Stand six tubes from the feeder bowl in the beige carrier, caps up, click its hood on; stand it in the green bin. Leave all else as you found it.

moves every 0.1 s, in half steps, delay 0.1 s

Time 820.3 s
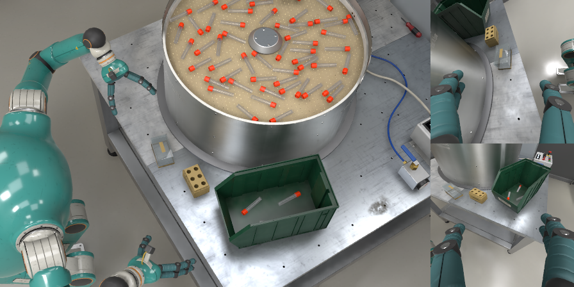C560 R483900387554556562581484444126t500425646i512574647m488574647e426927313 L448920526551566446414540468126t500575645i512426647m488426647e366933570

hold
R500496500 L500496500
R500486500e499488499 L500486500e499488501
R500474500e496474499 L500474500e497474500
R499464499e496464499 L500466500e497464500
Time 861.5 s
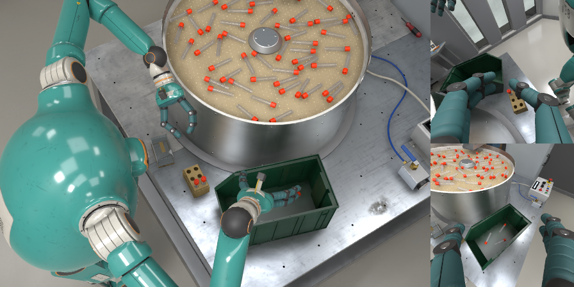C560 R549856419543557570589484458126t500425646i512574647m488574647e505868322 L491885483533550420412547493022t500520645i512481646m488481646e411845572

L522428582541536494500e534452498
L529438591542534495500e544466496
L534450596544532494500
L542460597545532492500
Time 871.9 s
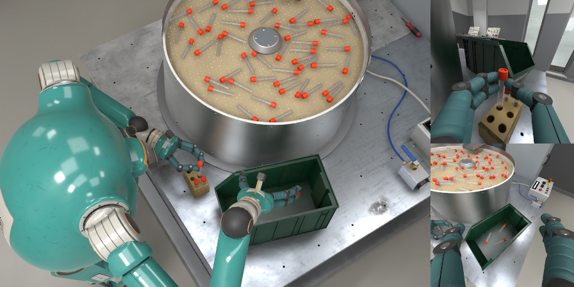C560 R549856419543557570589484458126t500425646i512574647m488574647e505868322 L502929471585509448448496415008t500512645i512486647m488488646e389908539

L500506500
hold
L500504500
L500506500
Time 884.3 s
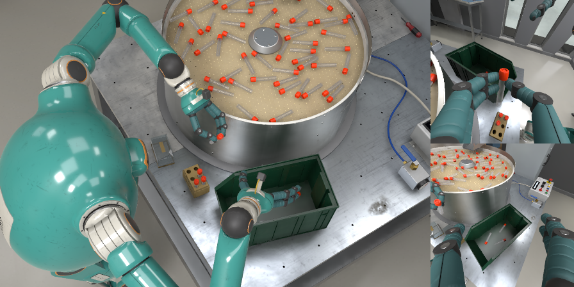C560 R549856419543557570589485458126t500425646i512574647m488574647e505868322 L512882469560541431429488431008t500512645i512487646m488488646e430865567

L448596498479492476500e387612479
L456586498483486480500e386624456
L463580502491478483500e385620439
L467576500492472485500e378616414
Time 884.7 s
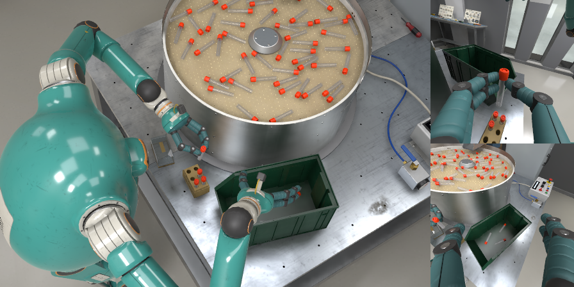C560 R549856419543557570589485458126t500425646i512574647m488574647e505868322 L502900469572523434434491425008t500512645i512487646m488488646e406889558

L467576497494464486500e362620375
L471570496495456487500e354612333
L481562497498452490500
L489556498501458493500
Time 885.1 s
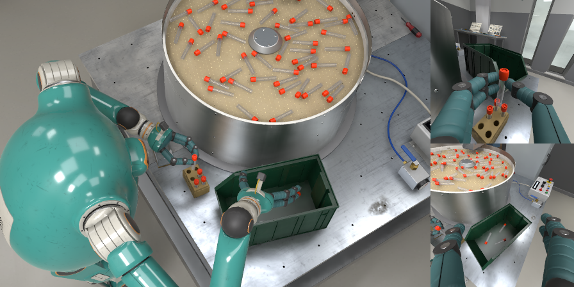C560 R548856419543557570589484458126t500425646i512574647m488574647e505868322 L497915469590513458458493409008t500512645i512487646m488488646e377912526

L493558499500470497500
L499552499499484499500
L500540500
L500526500500498500500
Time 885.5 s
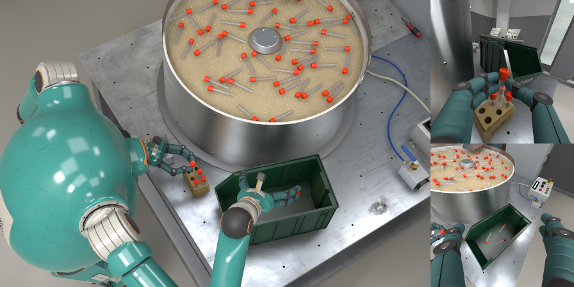C560 R549856419543557570589484458126t500425646i512574647m488574647e505868322 L496926469595511471472493404008t500512645i512487646m488488646e369915508

L499512499
hold
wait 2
L501502499
L501506496
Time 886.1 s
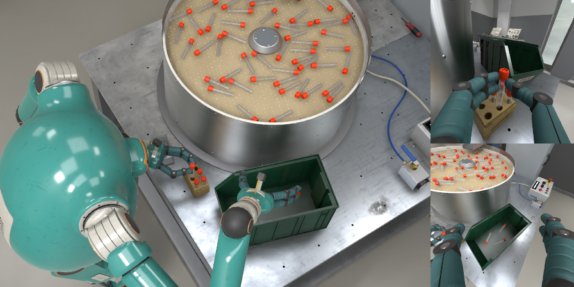C560 R549856419543557570589484458126t500425646i512574647m488574647e505868322 L496927469595511471472493404008t500512645i512487646m488488646e369915507

L501508496
L500508497
L501506499
L500506500
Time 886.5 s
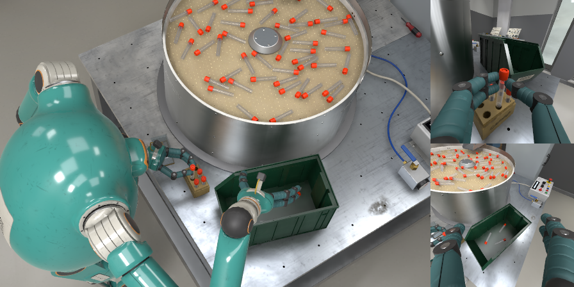C560 R549856419543557570589484458126t500425646i512574647m488574647e505868322 L496929468595511471472493404008t500512645i512487646m488488646e369916506

L500506500
hold
L500504500
L500504500
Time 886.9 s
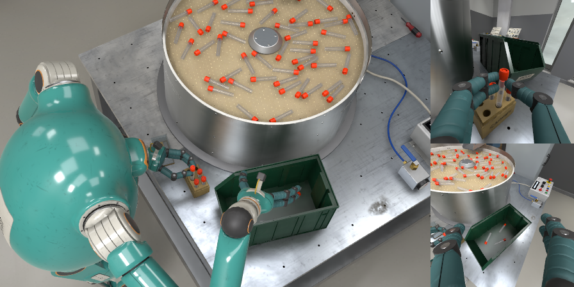C560 R549856419543557570589484458126t500425646i512574647m488574647e505868322 L496930468595511471472493404008t500512645i512487646m488488646e369916506

L500506500
L499508501499500499500
L499510501497500497500
L500512503496500499500
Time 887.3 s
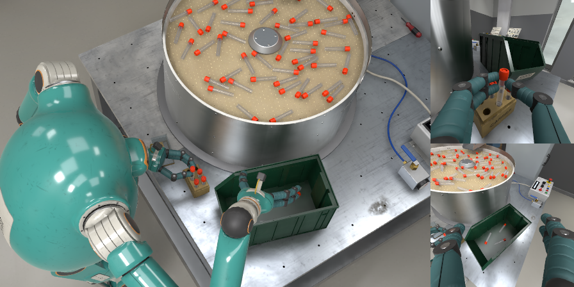C560 R549856419543557570589484458126t500425646i512574647m488574647e505868322 L496932468595510471472493404008t500512645i512487646m488488646e369916506

L500512503496500499500
L499512501497500497500
L499512501497500497500
L500512500
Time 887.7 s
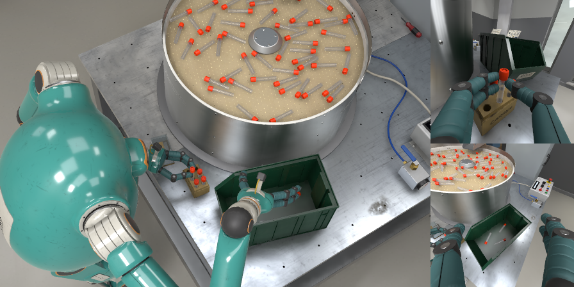C560 R549856419543557570589484458126t500425646i512574647m488574647e505868322 L496934468595508471472491405008t500512645i512487646m488488646e369916506

L500512500
L500510500
L500510500
L500512500t500491496i500510496m500507497
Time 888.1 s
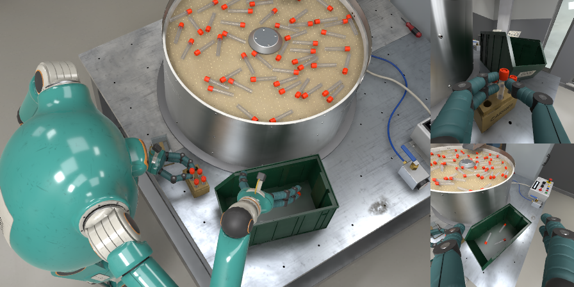C560 R549856419543557570589484458126t500425646i512574647m488574647e505868322 L496937469595508471472490405008t500512645i512487646m488488646e370916506

L500512500
L500508500
L500506500
hold
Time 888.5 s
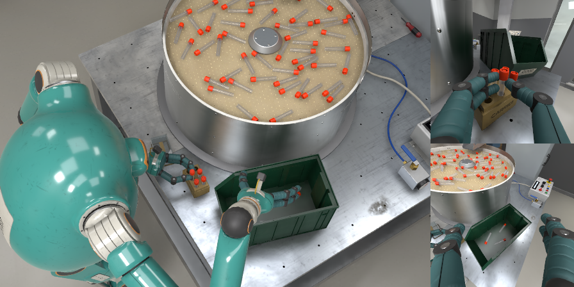C560 R549856419543557570589484458126t500425646i512574647m488574647e505868322 L496939469595508471472490405008t500513645i512487646m488488646e370916506

hold
Lt500491497i500509497
Lt500496499i500504499m500503499
Lt500501500i500499500m500499500
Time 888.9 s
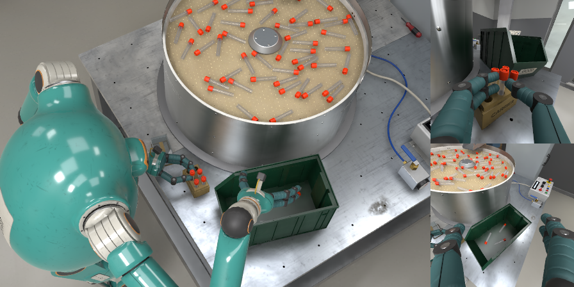C560 R549856419543557570589484458126t500425646i512574647m488574647e505868322 L496939469595508471472490405008t500513645i512487646m488488646e370916506

Lt500501500i500498500m500498500
Lt500503500i500497500m500497500
Lt500503500i500496500m500496500
Lt500504500
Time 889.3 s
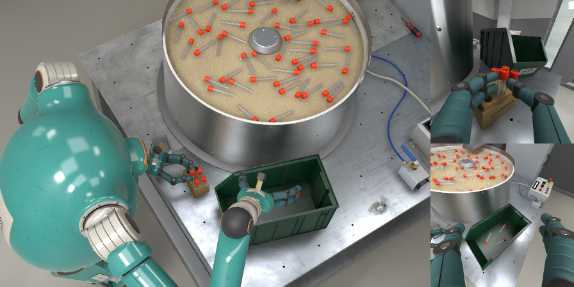C560 R549856419543557570589484458126t500425646i512574647m488574647e505868322 L496939469595508471472490405014t500516646i512484647m488485646e370916506

Li500497500m500497500
Lt500503500
Lm500498501
Li500499500
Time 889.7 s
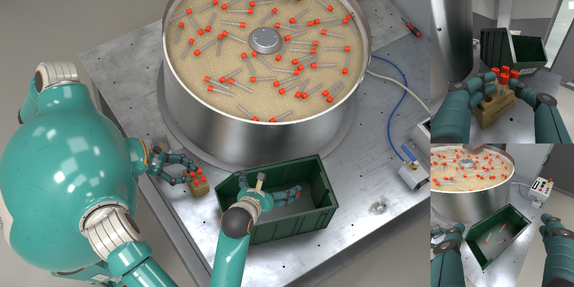C560 R549856419543557570589484458126t500425646i512574647m488574647e505868322 L496939469595508471472490405021t500520646i512482647m488482646e370916506

L497496500
L493492502
L485478505
L479458508
L479446508506506503500
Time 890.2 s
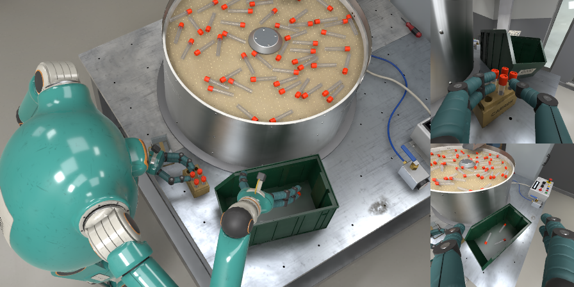C560 R549856419543557570589484458126t500425646i512574647m488574647e505868322 L493935469595508471472490405022t500520646i512481647m488481647e367914507

L482444508514514505500
L492450503524522509500
L501458501533530511500
L511460499539534511500e596458647
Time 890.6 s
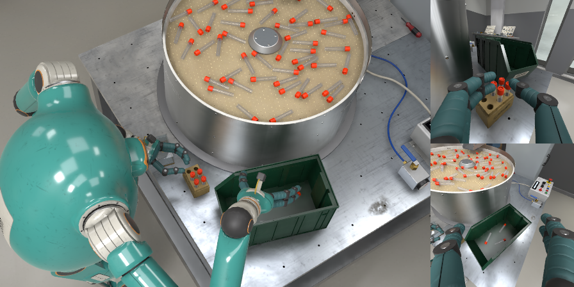C560 R548856419543557570589484458126t500425646i512574647m488574647e505868322 L490924470590517461460501408022t500520646i512481647m488481647e371909527

L517458499540536512500e620444644
L523452499540536512500e636432626
L527448497539538511500e647420606
L532442497540538509500e650414582
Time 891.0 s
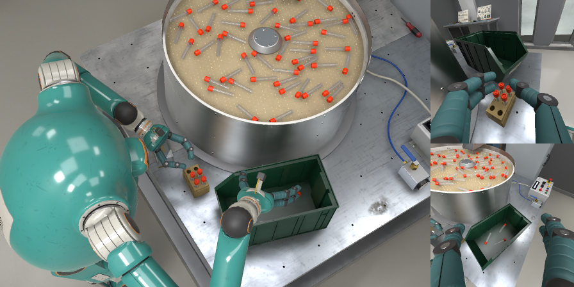C560 R549856419543557570589484458126t500425646i512574647m488574647e505868322 L493916470578536449440520423022t500520646i512481647m488481647e392900548

L535436497541538508500e646410559
L538432497541538508500e641404538
L542430498539540508500e631396525
L544428502537540507500
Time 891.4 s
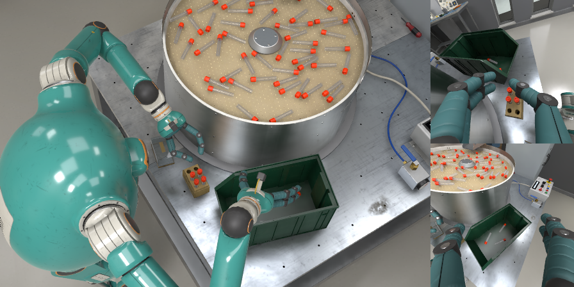C560 R549856419543557570589484458126t500425646i512574647m488574647e505868322 L500903469560557444420535451022t500520646i512481647m488481647e423881562

L544426505536540505500
L546422509537540504500
L547422513536542502500
L549426523534544501500
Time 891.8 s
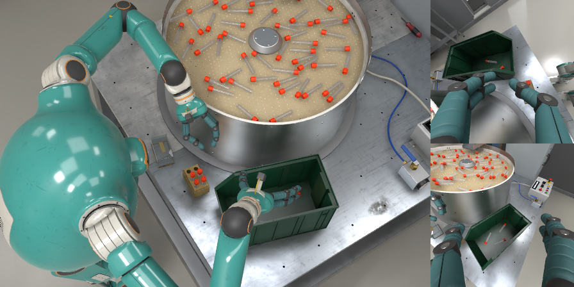C560 R549856419543557570589484457126t500425646i512574647m488574647e505868322 L511886471539577449409541492022t500520646i512481647m488481647e450853561

L550430532534544501500
L549434541533546500500
L549442553531546498500
L552454568531546498500
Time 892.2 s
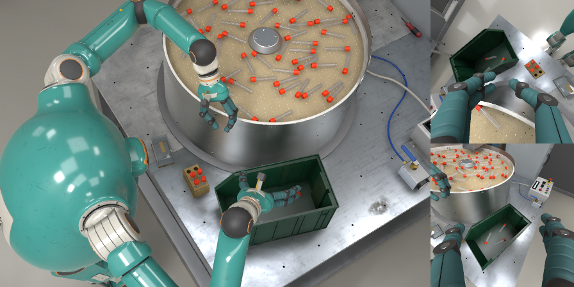C560 R549856419543557570589484457126t500425646i512574647m488574647e505868322 L521871479522588458413537533022t500520646i512481647m488481647e461841555

L552464580531546498500e527454476
L554478589530546497500e522458479
L556490596527544497500
L555502601527544497500
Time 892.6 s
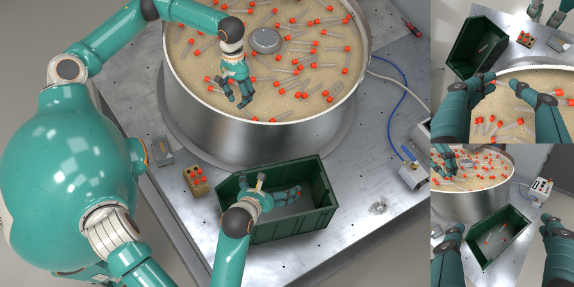C560 R549856419543557570589484458126t500425646i512574647m488574647e505868322 L531865494512595471428529563022t500520646i512481647m488481647e465834551

L555514601527542497500
L553528594527542497500
L551538587528544499500
L540548569525540499500
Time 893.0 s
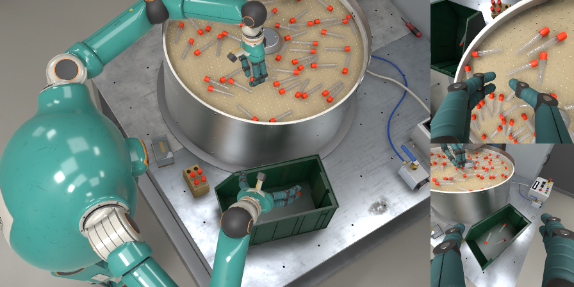C560 R549856419543557570589484458126t500425646i512574647m488574647e505868322 L543868518506599488456513589022t500520646i512481647m488481647e472831544

L528554544523534499500
L517552523517522499500
L508538510510510498500
L501524501
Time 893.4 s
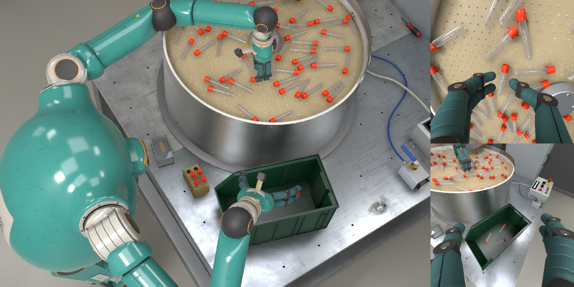C560 R549856419543557570589484458126t500425646i512574647m488574647e505868322 L548877527504600500476501597022t500520646i512481647m488481647e474834541

hold
hold
hold
L500504500500504500500
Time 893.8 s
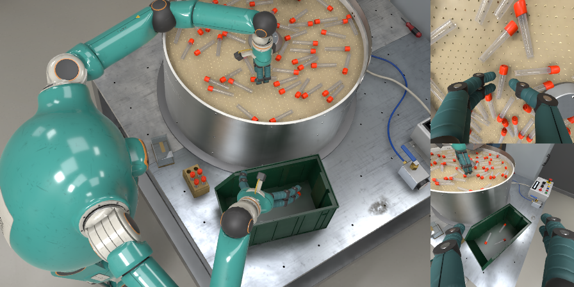C560 R549856419543557570589484458126t500425646i512574647m488574647e505868322 L548880527505600502477500597022t500520646i512481647m488481647e474835542

L500508500500512500500
L500510500500516500500
L500512500499514499500
L500512500499508499500
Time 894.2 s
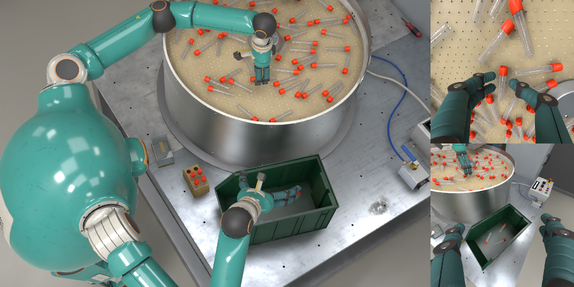C560 R549856419543557570589484458126t500425646i512574647m488574647e505868322 L548882527505600501486500599022t500520646i512481647m488481647e473837543

L499512501500504500500
L500510500
L500510500e500498500
L500508500
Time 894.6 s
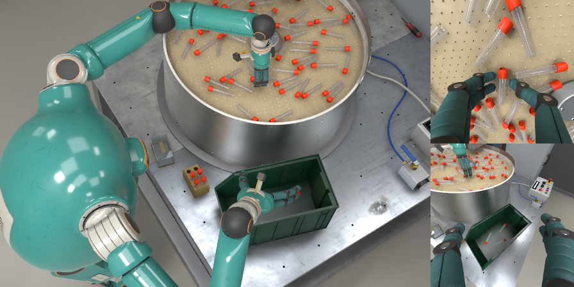C560 R549856419543557570589484458126t500425646i512574647m488574647e505868322 L548885527505600501488500599022t500520646i512481647m488481647e473837543

L500504500
L500506500
hold
L500504500
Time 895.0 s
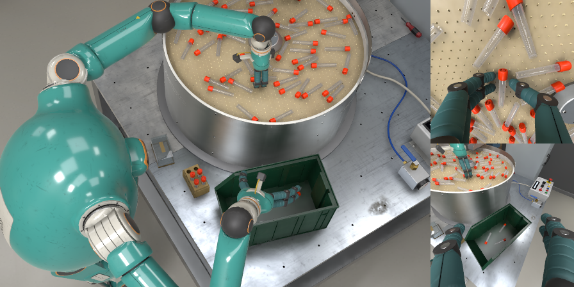C560 R549856419543557570589484458126t500425646i512574647m488574647e505868322 L548886527506600501488500599022t500520646i512481646m488481647e473838543

hold
L500500500
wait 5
Lt500496500i500503501m500504500
Lt500494500i500505500m500506500
hold
Lt500494500i500506500m500506500
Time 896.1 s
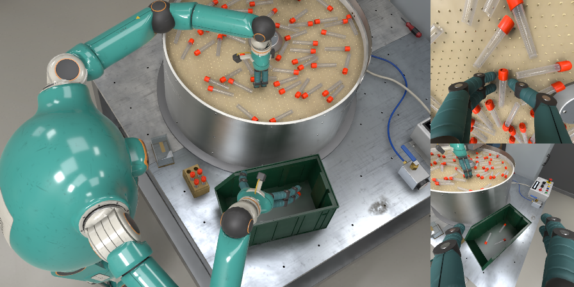C560 R549856419543557570589484458126t500425646i512574647m488574647e505868322 L548886527506600501488500599015t500516646i512483647m488485647e473838543

Lt500495500i500506500m500506500
Lt500499500m500506500
Lt500496498i500504498m500503498
Lt500492496i500506497m500506497
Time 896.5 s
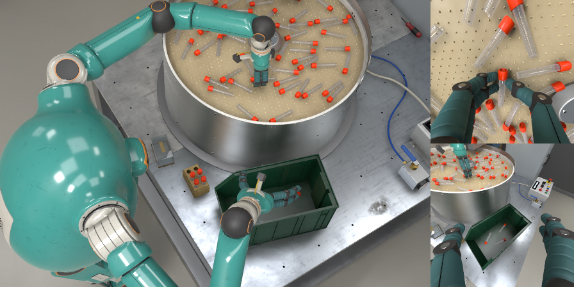C560 R549856419543557570589484458126t500425646i512574647m488574647e505868322 L548885527506600501488500599010t500514646i512485648m488488648e473837543

L500502503t500487494i500508496m500507496
L501494501
L500484500m500508497
L500468500i500509497
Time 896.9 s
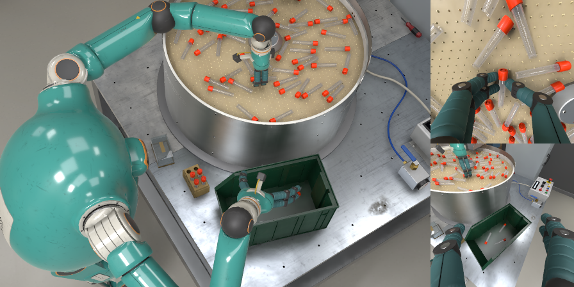C560 R549856419543557570589485458126t500425646i512574647m488574647e505868322 L548885527505600501488500599008t500513645i512486647m488489647e473837543

L499456501
L499446501
L500442500
L500462500
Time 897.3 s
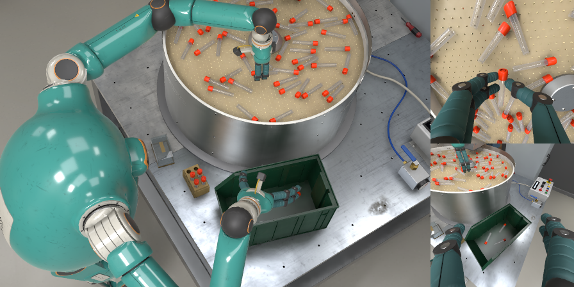C560 R549856419543557570589484458126t500425646i512574647m488574647e505868322 L548875527506600501488500599008t500513645i512486647m488489647e474832542

L500486500
hold
hold
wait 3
L501504499
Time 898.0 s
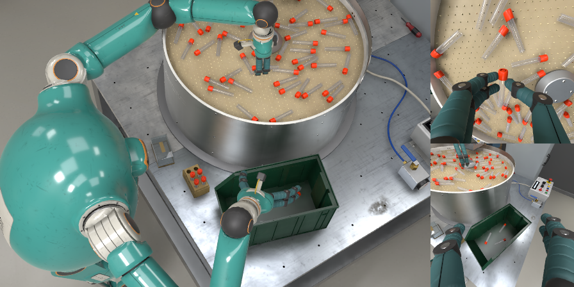C560 R549856419543557570589484458126t500425646i512574647m488574647e505868322 L548871527506600501488500599008t500513645i512486647m488489647e474831541

hold
hold
hold
L485488492496496502500
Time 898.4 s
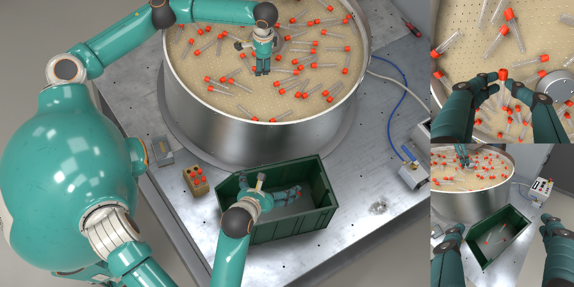C560 R549856419543557570589484458126t500425646i512574647m488574647e505868322 L548872527506600501488500599008t500513645i512486647m488489647e474831541

L472478486493492502500
L478482491494492500500
hold
hold
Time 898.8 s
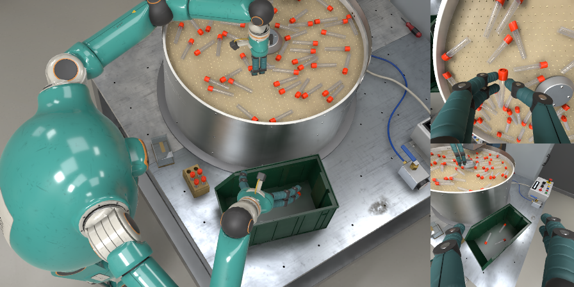C560 R548856419543557570589484458126t500425646i512574647m488574647e505868322 L544869525505600498484503599008t500513645i512486647m488489647e472830544

hold
hold
hold
L497496500499500501500
L494492503494498503500
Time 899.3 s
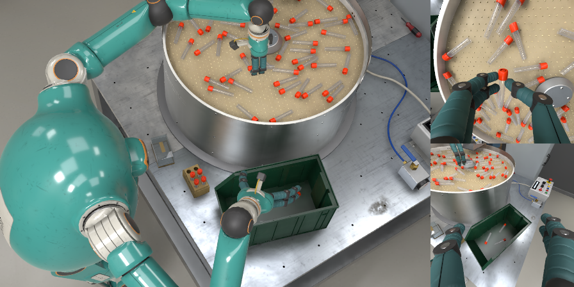C560 R549856419543557570589484458126t500425646i512574647m488574647e505868322 L544869525505600497483503599008t500513645i512486647m488489647e472830544

L496492504
hold
hold
hold
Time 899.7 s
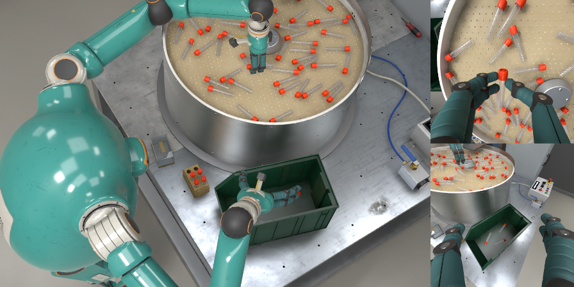C560 R549856419543557570589484458126t500425646i512574647m488574647e505868322 L544867526504600495483506598008t500513645i512486647m488489647e471830544

L471480479490488502500
L443464462482480502500e465492536
L455472472487484502500
L482490490
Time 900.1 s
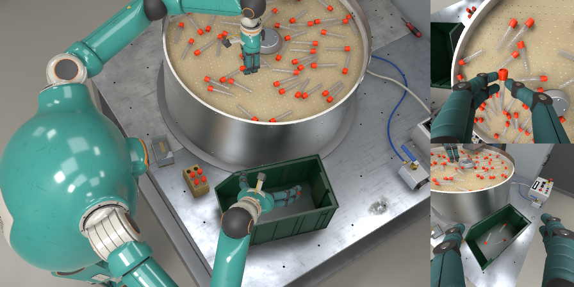C560 R548856419543557570589484458126t500425646i512574647m488574647e505868322 L536862521504599488473513595008t500513645i512486647m488489647e466829549

hold
hold
hold
hold
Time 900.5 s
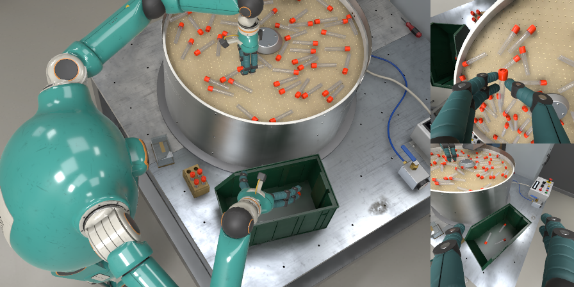C560 R549856419543557570589485458126t500425646i512574647m488574647e505868322 L536862520503599487472513595008t500513645i512486647m488489647e466829549

L466480478476484508500
L433464455454468515500
L421462447453462514500
L422470443458462513500e437516548
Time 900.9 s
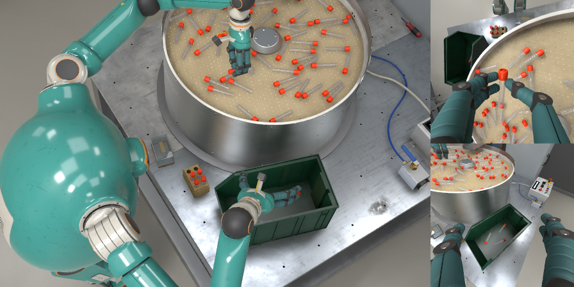C560 R549856419543557570589484458126t500425646i512574647m488574647e505868322 L527857514501594467457530585008t500513645i512486647m488489647e462830553

L428482437461464513500e436516544
L432492435461464513500
L436502437460462512500
L440516438460462512500t500490496i500509496m500509496
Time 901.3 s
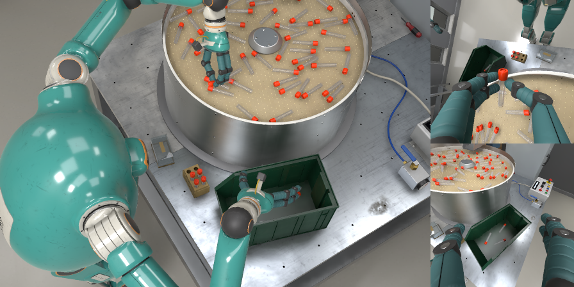C560 R549856419543557570589485458126t500425646i512574647m488574647e505868322 L510854498507580440432548555008t500512645i512486647m488489647e445836564

L445528439461462513500
L453538441462462512500
L459552447462462512500e418524522
L464562454462462512500
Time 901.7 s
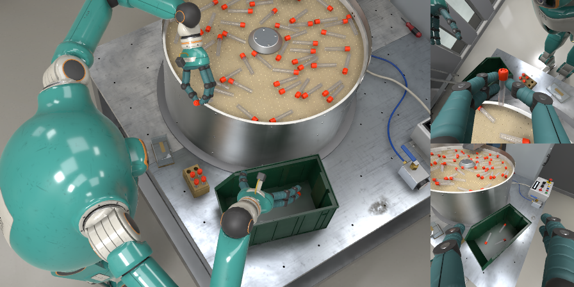C560 R549856419543557570589485458126t500425646i512574647m488574647e505868322 L500862485521562424417551520008t500513645i512487646m488489646e428842570

L471572460464460510500
L477582466464460510500
L486586474465460512500
L492590482465460512500
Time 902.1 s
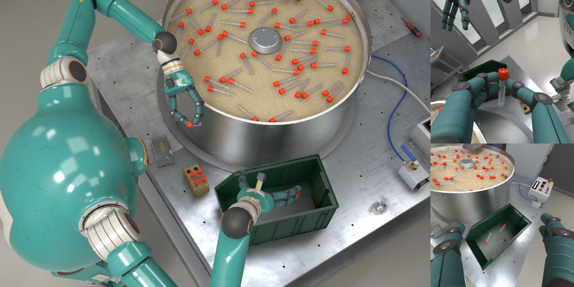C560 R549856419543557570589485458126t500425646i512574647m488574647e505868322 L496879477540544419412544481008t500513645i512487646m488489646e415849572

L495594487465460512500e473546497
L498594496467460510500e483546495
L503590500467460510500e493546493
L504586504467460510500e497554489
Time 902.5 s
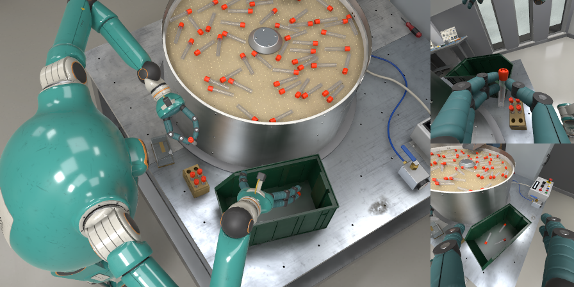C560 R549856419543557570589484458126t500425646i512574647m488574647e505868322 L497898476560527425420528446008t500513645i512487646m488489646e411860570

L505580507468460511500e491568483
L505574507467462513500e482578478
L505562507468464511500
L503556506472466510500
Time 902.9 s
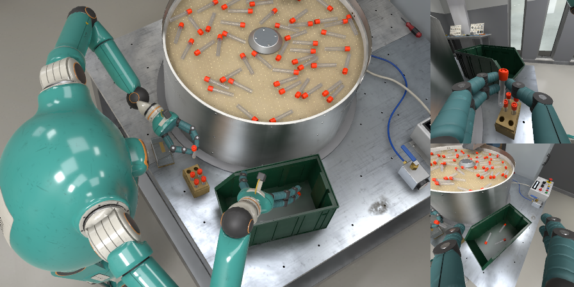C560 R549856419543557570589484458126t500425646i512574647m488574647e505868322 L498914478578516439438505422008t500513645i512487646m488489646e408876566

L500558503481476507500
L500556500489486503500
L500544500
L500530500
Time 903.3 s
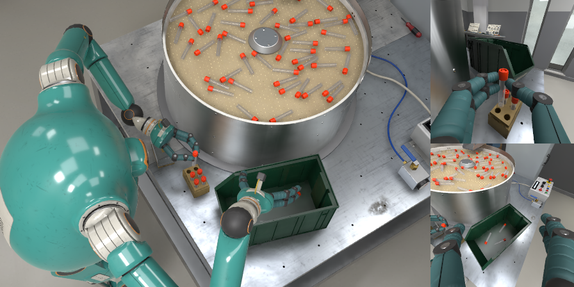C560 R549856419543557570589484458126t500425646i512574647m488574647e505868322 L498925478584513448448495415008t500513645i512487646m488489646e404887560

L500516500501500501500
hold
hold
L500500500
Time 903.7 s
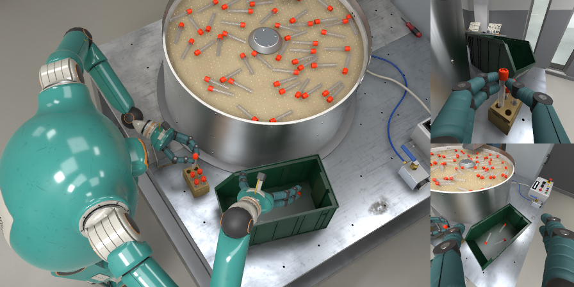C560 R549856419543557570589484458126t500425646i512574647m488574647e505868322 L498927478584514448448495415008t500513645i512487646m488489646e404888559

hold
L503500500500500497500
L504502501500500494500
L504502501500500494500t500489496m500507497
L504502501500500494500
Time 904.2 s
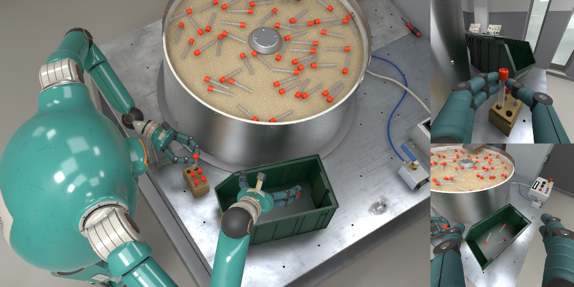C560 R549856419543557570589484458126t500425646i512574647m488574647e505868322 L499927478585511448448496415008t500513645i512487646m488489646e405889559

hold
hold
hold
L501502501
L503506500
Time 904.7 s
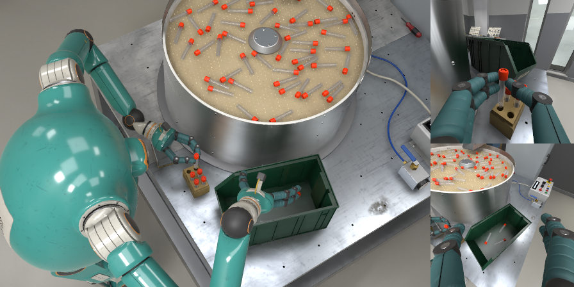C560 R549856419543557570589484458126t500425646i512574647m488574647e505868322 L499928478585510448448497415008t500513646i512487646m488489646e405889559

L503508500
L501508501
L500506500
L500504500
